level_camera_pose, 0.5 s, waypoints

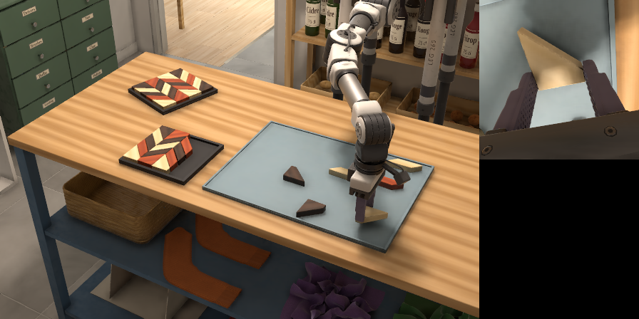R 276 956 1179, 0 100 0, -50 0 -87, 48. Base. Camera 1009, -1 56 83, 100 2 0
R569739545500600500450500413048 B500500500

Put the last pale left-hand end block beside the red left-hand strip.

R549732562499600498427498431038 B500501500
